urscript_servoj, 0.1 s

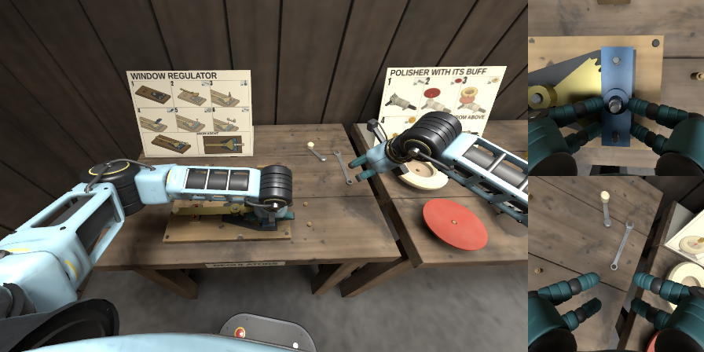R joints 68 55 -69 109 -120 74 -75, 561 -211 944, 49 9 -87, 55 -80 23, 37, tips 19 -26 111, 19 27 111, -19 26 110, -19 -26 110. L joints 65 26 -86 111 -129 95 4, 420 50 835, 24 10 -97, 20 -98 -5, 23, tips 19 19 107, 19 -20 109, -19 -24 111, -19 24 110. Torso joints 675. Base. Camera 129 12 1370, 62 11 -77, 17 -99 0
servoj([1.1938, 0.9662, -1.2069, 1.9053, -2.1007, 1.2946, -1.3088]) # right
rq_move(171) # right
set_thumb([0.019, -0.026, 0.111]) # right
set_index([0.019, 0.027, 0.111]) # right
set_middle([-0.019, 0.026, 0.110]) # right
set_ring([-0.019, -0.026, 0.110]) # right
servoj([1.1297, 0.4467, -1.5042, 1.9294, -2.2449, 1.6586, 0.0730]) # left
rq_move(203) # left
set_thumb([0.019, 0.019, 0.107]) # left
set_index([0.019, -0.020, 0.109]) # left
set_middle([-0.019, -0.024, 0.111]) # left
set_ring([-0.019, 0.024, 0.110]) # left
set_torso([0.675])
set_base([0.000, 0.000, 0.0000])

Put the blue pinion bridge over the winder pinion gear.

rq_move(172) # right
set_thumb([0.019, -0.027, 0.111]) # right
set_middle([-0.019, 0.026, 0.111]) # right
set_ring([-0.019, -0.026, 0.111]) # right
servoj([1.1288, 0.4468, -1.5054, 1.9288, -2.2456, 1.6582, 0.0734]) # left
rq_move(180) # left
set_thumb([0.019, 0.026, 0.110]) # left
set_index([0.019, -0.027, 0.111]) # left
set_middle([-0.019, -0.029, 0.113]) # left
set_ring([-0.019, 0.029, 0.113]) # left
set_base([0.000, 0.000, 0.0002])
